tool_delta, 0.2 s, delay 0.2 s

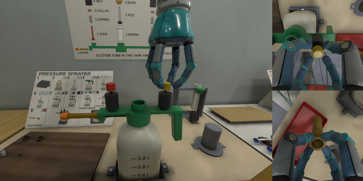R 266 149 112, -43 90 3, 9 1 100, 24, tips 0 -18 123, 18 0 123, 0 20 124, -20 0 123. L 68 44 212, 0 100 -1, 67 1 74, 31, tips 0 22 123, 22 0 123, 0 -22 123, -22 0 123. Base. Head 2 17. Camera 320, 0 30 95, 100 0 0

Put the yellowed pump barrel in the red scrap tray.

R491500518500500500485t500514493i482500491m500478489r521500490 L499499503500500500501t500500500i500500500m500500500r500500500 B500500500
